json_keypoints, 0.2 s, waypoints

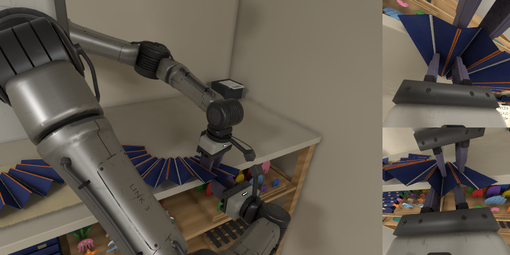R 433 -212 838, -11 99 -1, 99 11 1, 30. L 442 -147 864, -4 16 -99, -97 -24 0, 30. Base. Camera 19 -650 1315, 50 73 -46, 84 -54 7
{"right": {"points": [445.4, -331.3, 838.8, 407.8, -214.7, 838.0, 457.2, -209.3, 838.3]}, "left": {"points": [446.9, -165.7, 982.5, 418.0, -152.8, 864.2, 466.2, -140.9, 864.1]}, "base": [0.0, 0.0, 0.000]}

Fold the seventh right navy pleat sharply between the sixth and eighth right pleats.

{"right": {"points": [442.3, -329.6, 841.1, 408.3, -212.8, 839.1, 448.5, -208.1, 843.1]}, "left": {"points": [431.0, -168.4, 979.8, 419.2, -150.7, 860.2, 455.7, -142.0, 863.9]}, "base": [-0.1, 0.0, 0.000]}
